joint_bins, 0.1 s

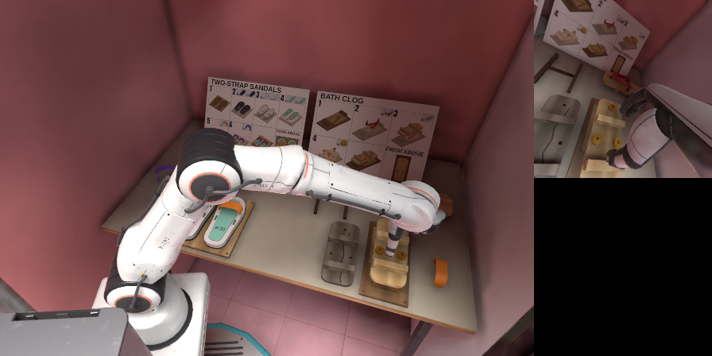R joints 85 28 90 27 49 -85, 224 -646 125, -1 0 -100, 78 -63 -1, 89, tips 21 11 177, 34 122 178, 9 122 178, -14 57 94, -30 55 84. Torso joints 460. Base. Camera -343 -293 902, 73 0 -68, -3 -100 -4

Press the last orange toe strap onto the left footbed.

132 143 103 120 147 116 167 128 128 128 128 128 128 128 128 128 128 128 128 128 128 128 128 128 128 128
